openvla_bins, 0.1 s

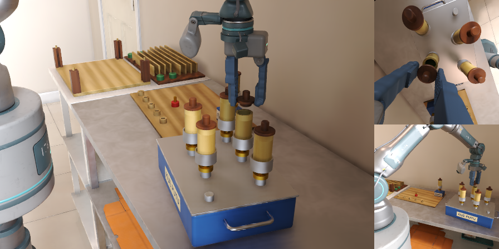R 109 -57 911, 4 90 44, -95 -11 30, 40. Base. Camera 572, -1 -90 -43

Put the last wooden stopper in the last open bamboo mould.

127 131 125 128 128 128 87 128 128 128
